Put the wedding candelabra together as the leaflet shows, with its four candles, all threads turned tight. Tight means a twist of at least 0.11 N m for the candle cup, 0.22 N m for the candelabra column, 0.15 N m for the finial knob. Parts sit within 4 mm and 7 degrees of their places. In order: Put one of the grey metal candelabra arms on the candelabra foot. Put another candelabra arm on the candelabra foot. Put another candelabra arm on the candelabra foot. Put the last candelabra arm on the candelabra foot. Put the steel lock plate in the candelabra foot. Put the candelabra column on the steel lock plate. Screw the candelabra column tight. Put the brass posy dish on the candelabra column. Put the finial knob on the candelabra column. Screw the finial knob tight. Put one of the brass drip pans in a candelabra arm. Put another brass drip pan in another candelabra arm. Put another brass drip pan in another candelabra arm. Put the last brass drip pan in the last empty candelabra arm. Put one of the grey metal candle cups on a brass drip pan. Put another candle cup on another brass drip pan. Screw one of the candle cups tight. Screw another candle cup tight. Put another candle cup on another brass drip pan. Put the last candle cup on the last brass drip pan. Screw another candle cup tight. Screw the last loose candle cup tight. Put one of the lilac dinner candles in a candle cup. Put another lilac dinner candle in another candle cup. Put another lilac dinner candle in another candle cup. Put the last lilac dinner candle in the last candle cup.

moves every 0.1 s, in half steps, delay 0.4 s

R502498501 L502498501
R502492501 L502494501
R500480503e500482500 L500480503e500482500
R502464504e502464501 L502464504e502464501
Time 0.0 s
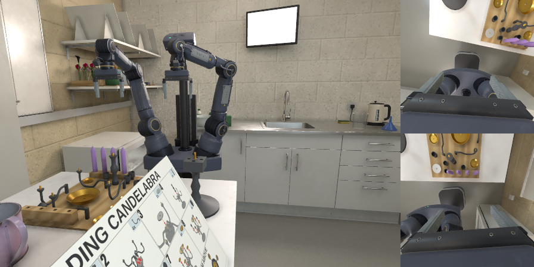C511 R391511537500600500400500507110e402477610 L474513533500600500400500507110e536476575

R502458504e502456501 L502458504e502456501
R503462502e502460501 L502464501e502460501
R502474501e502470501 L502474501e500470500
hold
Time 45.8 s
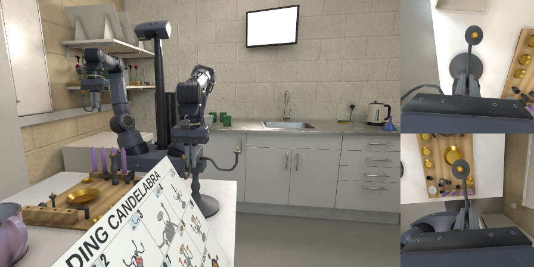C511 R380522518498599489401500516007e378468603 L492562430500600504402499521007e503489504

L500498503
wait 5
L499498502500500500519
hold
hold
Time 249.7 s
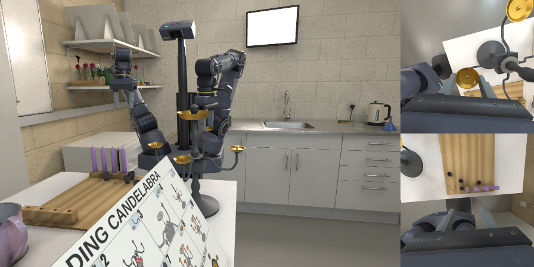C511 R414522516499599488401501517060e388475596 L507540475500600500454500411053e543468544

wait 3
L499500502
hold
hold
L500498503
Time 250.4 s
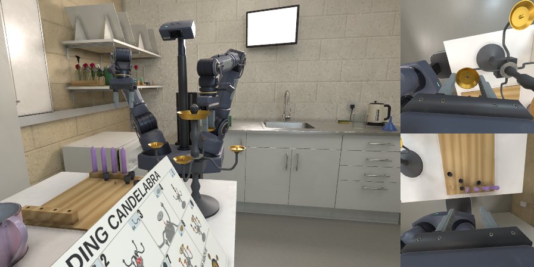C511 R414522516499599488401501517060e388475596 L508540475500600500458500409053e543468544

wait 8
L498500503
L494502505
L493502507
L493502507
L493504507
L491504506
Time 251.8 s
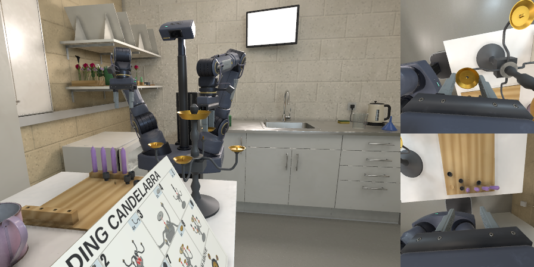C511 R414522516499599488401501517060e388475596 L508541475500600500458500409053e543468544

L491504506
L493504507
L493504507
L491504506
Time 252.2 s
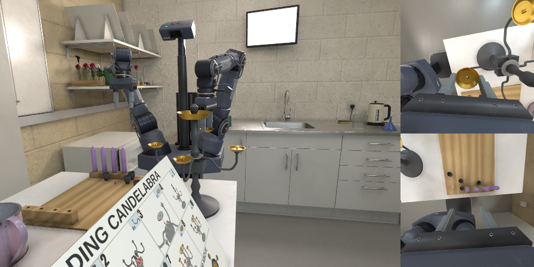C511 R414522516499599488401501517060e388475596 L506542476500600500458500409053e542468544

L492504504
L495504504
L497508505
L499510504
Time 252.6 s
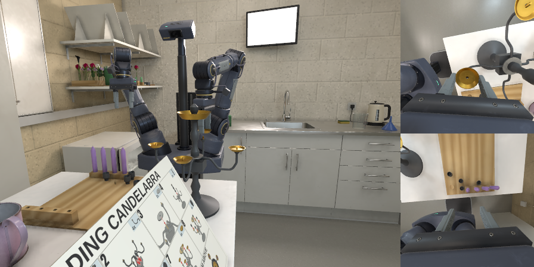C511 R414522516499599488401501517060e388475596 L504543477500600500458500409053e542468543

L500510503
L502510501
L502510501
L500508503
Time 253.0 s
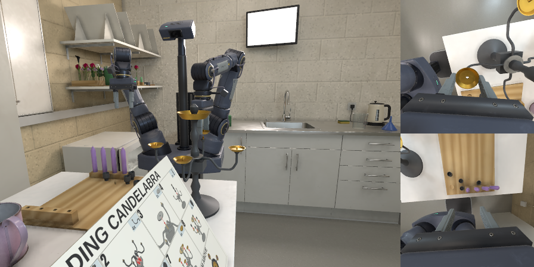C511 R414522516499599488401501517060e388475596 L503544477500600500458500409053e542468543

L500508503
L500510503
L502510501
L502508501
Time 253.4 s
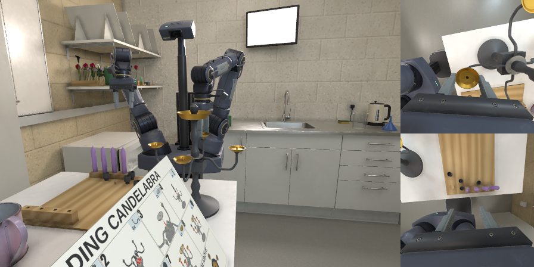C511 R414522516499599488401501517060e388475596 L503547477500600500458500409053e541468542

L500506503
L500504503
hold
hold
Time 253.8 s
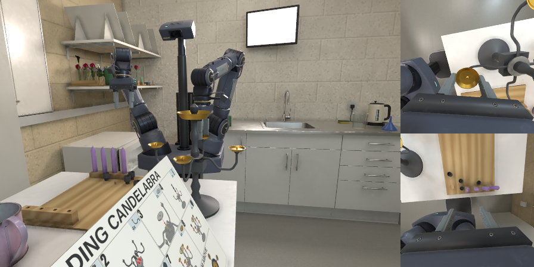C511 R414522516499599488401501517060e388475596 L503549478500600500458500409053e541468542

L500500503500500500515
hold
hold
hold
hold
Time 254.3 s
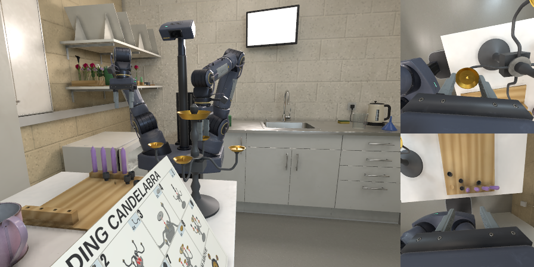C511 R414522516499599488401501517060e388475596 L503550478500600500458500409053e541468542

hold
R500504500 L502492501
R502514497 L500480503
R504530488502500501487 L503468509498510499500
R505550479503500500500 L508460520498524499500
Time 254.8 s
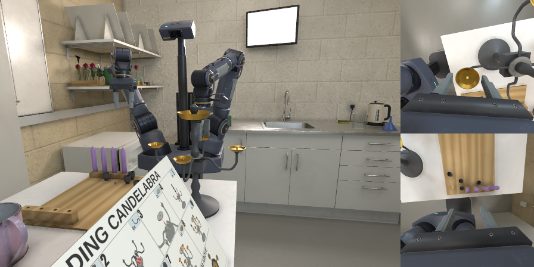C511 R414522516499599488401501517060e388475596 L503550478500600500458500409068e541468542

R507568473504500501500 L514456529497542498492
R508580467504500501500 L518454537496560495500
R511586464504500498500 L520456541496568495500
R509590462504500498500 L519456543496572495500
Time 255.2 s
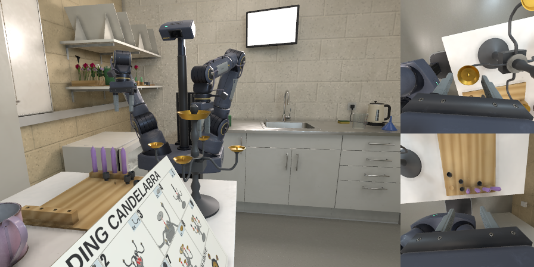C511 R414527514499599489401500517060e388474594 L503545479501600500453500412068e542468543

R509588462503500500500 L517456541495572497500
R508588464504498501500 L517456541495572497500
R508590464504498501500 L517458541494572498500
R508592464504500498500 L516460540494570498500
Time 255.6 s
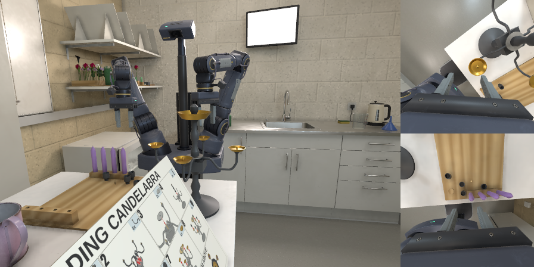C511 R416545506499600493401501517047e393470585 L507536486502600496420499441060e549469552

R508586467504500498500 L515466535496558499500
R506576470503500500500 L509474526496540499500
R503558478 L504486515498522499500
R502538487500500500500
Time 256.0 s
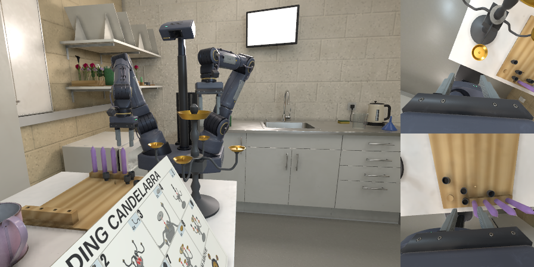C511 R418565498499600497401500516047e399468568 L510527495500599490400499490060e557472562

R502522494
hold
L500498503
hold
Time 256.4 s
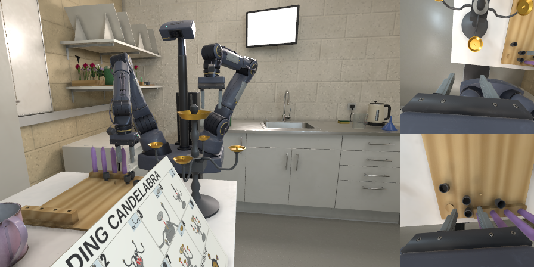C511 R419580492500600500401500516047e404470551 L512522499498599488401500517060e562475567

hold
hold
hold
R496500502
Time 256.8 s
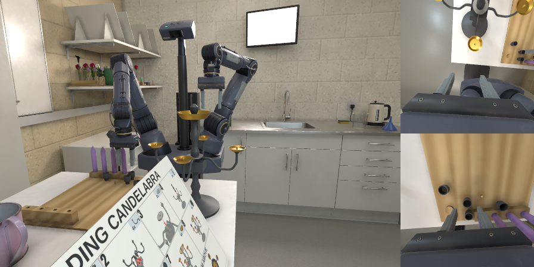C511 R419582491500600500401500516047e405471548 L512522499498599488401500517060e562475567

hold
hold
hold
hold
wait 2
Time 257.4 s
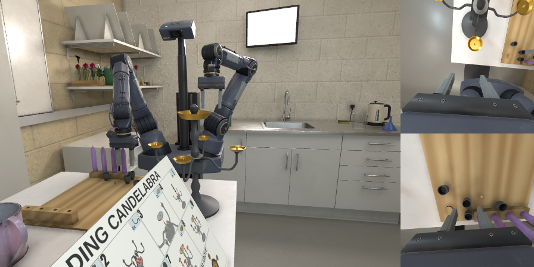C511 R419582491500600500401500516047e404471548 L512522499498599488401500516060e562475567

R500506503
R500518503
R500536503500502500500e512508472
R502550501e516512460
R502558501e514516456
R500556503
R499540502
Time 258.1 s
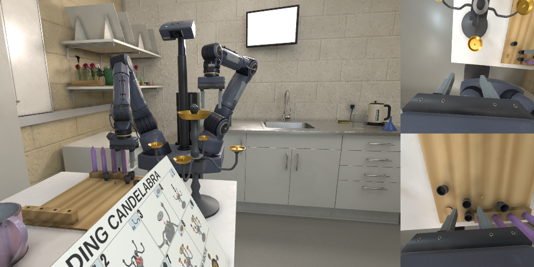C511 R419585491500600500401500516047e405472547 L512522499498599488401500516060e562475567

R499524502
R500510503
hold
hold
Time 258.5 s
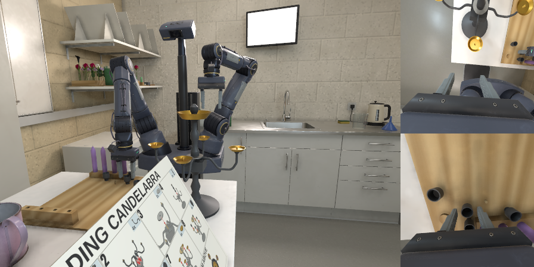C511 R419597491500600500401500517047e408475538 L512522499498599488401500516060e562475567

R499500502500500500460
R499500502500500500460
R500498503500500500460
R500498503
hold
R499500502500500500466
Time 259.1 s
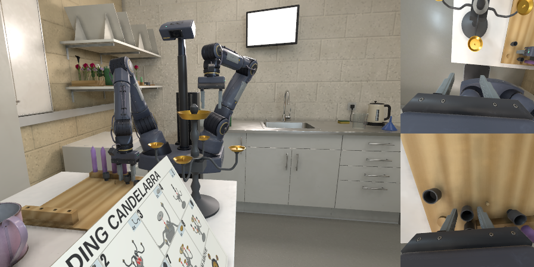C511 R419599491500600500401500517047e408476535 L512522499498599488401500516060e562475567

hold
hold
hold
hold
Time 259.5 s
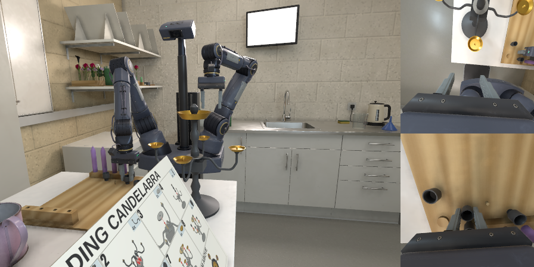C511 R419599491500600500401500517028e408476535 L512522499498599488401500516060e562475567

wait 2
R500488500 L488506504500496500500
R499474502 L475514504500492500487
R497454505498500499500 L453528504502482501500
R493438510 L435540506502474501500
R487420515497500500500 L419550507503470500500
R483408517497500500500 L412554507503468500500
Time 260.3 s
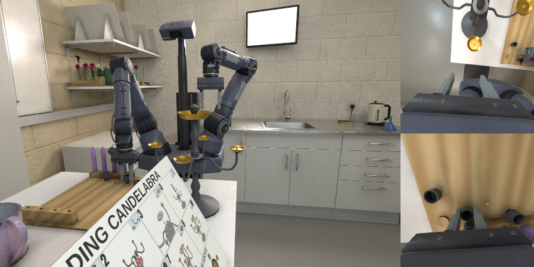C511 R419598491500600500401500517028e408476536 L510523499498599488401500514060e561474566

R482400519497500500500 L407558508503464502500
R481400521496500502500 L408558506503464502500
R478400524496500502500 L409556505503466502500
R475402529497500500500 L408556506503466502500
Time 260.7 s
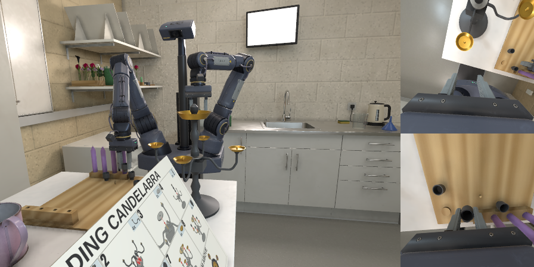C511 R417583493500600498401500517028e405471547 L496533500501599490400501495047e555471559

R470404533497500500500 L407556508502464504500
R466408538496500502500 L408556506502464504500e410500457
R463410543496500502500 L409556505502464504500
R458414546497500500500 L409556505500466503500
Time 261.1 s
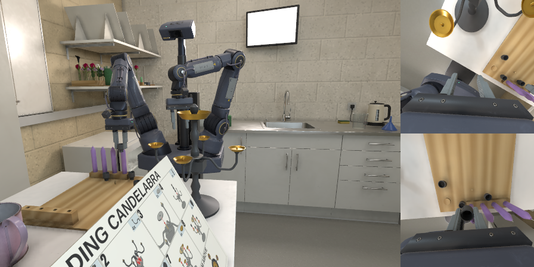C511 R412562498499600495401500517028e399468567 L476545501503600493405501469047e541468546

R454422548497500500500 L411556506502466504500
R453428550496500502500 L411556506502466504500
R456432550 L409556505502464504500
R461440546497500500500 L407556504501464506500
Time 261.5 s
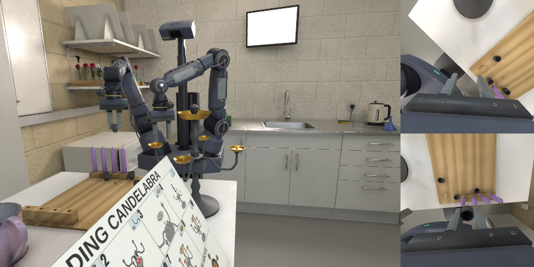C511 R404542506499600492401500517028e393470585 L456558502503600496417501445047e522468535

R472456534 L414552504501468506500
R483474520 L427544503500472503500
R496488509 L448532501500478503500
L468518500499488504500
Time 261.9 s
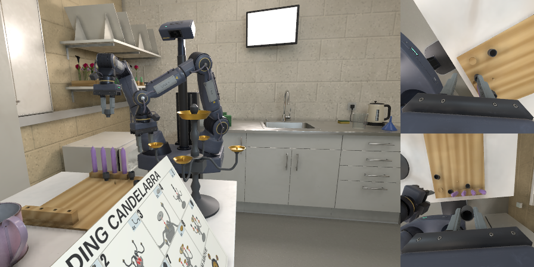C511 R394527516498599489401500517028e389475599 L436570503502600499434501425047e501473529

R503498502 L487508501
R503498502 L499500502499498502500
L502498501
L502498501500500500500
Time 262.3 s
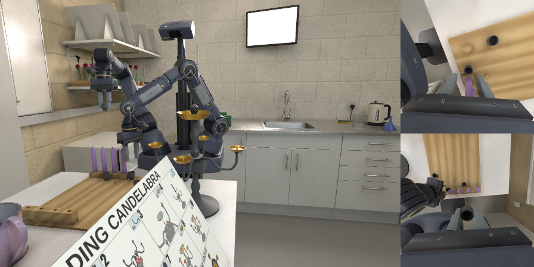C511 R391522520498599489401500517028e388477604 L422579503501600500449500414047e485480527

hold
hold
hold
R504498501 L504498501
R506498502
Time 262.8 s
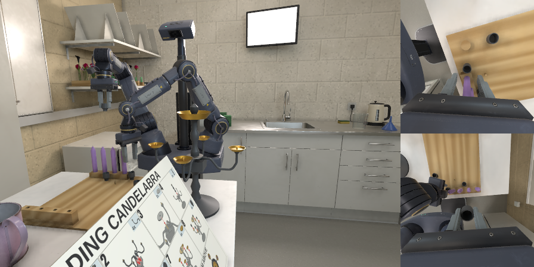C511 R391522520498599489401500517028e388477604 L420580503500600500450500413047e483481527

hold
hold
hold
hold
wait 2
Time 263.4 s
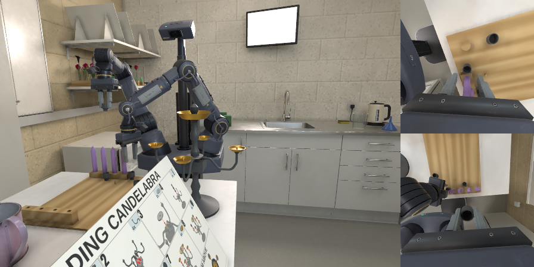C511 R391522520498599489401500517028e388477603 L421580503500600500450500413047e483481527

L503508502
L503518502
L502536501
L502550501
L502558501
L502554501
L503540502
L503526502
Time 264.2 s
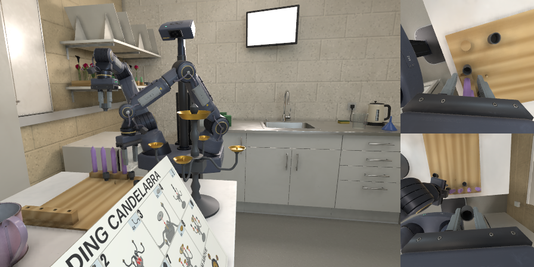C511 R391522520498599489401500517028e388477603 L421584503500600500450500413047e482482527

hold
L502502501
hold
L502498501500500500460
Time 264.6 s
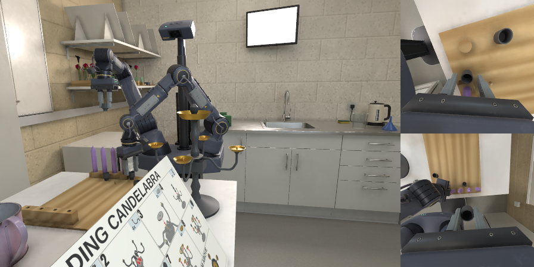C511 R391522520498599489401500517028e388477603 L421596503500600500450500413047e477486524

L502498501500500500460
L502498501500500500460
hold
L503498502500500500467
hold
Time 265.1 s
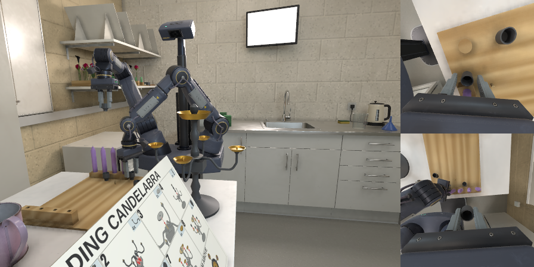C511 R391522520498599489401500517028e388477604 L421597503500600500450500413047e476487524

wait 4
R511500495500490500500 L502486501
R520502485500476500500 L507474500500498500500
R534504472500460500500 L523458499499494502500
R546508462502444501500 L543448498500490500500
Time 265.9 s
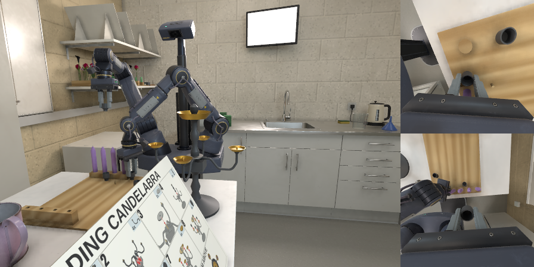C511 R391522520498599489401500517028e388477603 L421597503500600500450500413028e476487524

R554510457502436501500 L563440497500482500500e565458511
R554510455502434501500 L577436495500476500500
R554508455500432500500 L586432496500474500500
R554510455502430501500 L587432497501474498500
